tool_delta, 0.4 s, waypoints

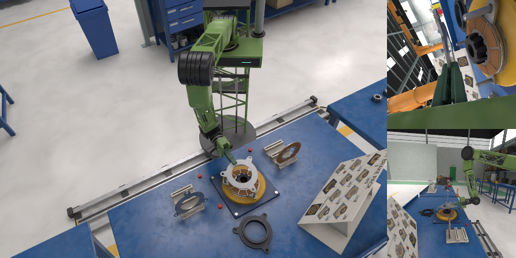R 88 1084 733, 47 18 -86, -4 98 18, 4. Base. Camera 1212, -8 74 67, 99 10 0

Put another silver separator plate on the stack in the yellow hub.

R492516509509505495496 B500500500
